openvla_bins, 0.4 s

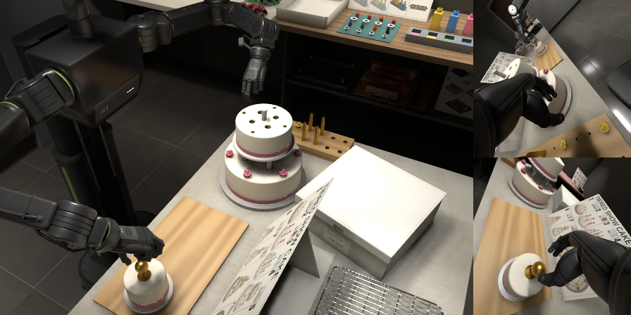R -207 214 896, 2 74 67, 91 -28 29, 44, tips 13 11 104, 20 67 105, 5 68 105, -8 34 56, -18 32 50. L 46 -200 1318, 4 76 65, 38 -61 69, 32, tips 12 -17 104, 19 -61 105, 5 -62 105, -8 -33 55, -18 -33 50. Base. Camera 1811, -2 -74 -67

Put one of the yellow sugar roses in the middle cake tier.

128 128 128 128 128 128 138 128 128 128 128 128 128 128 128 128 128 128 128 128 128 128 125 150 186 130 138 140 102 128 128 128 128 128 128 128 128 128 128 128 128 128 128 128 128 128 128
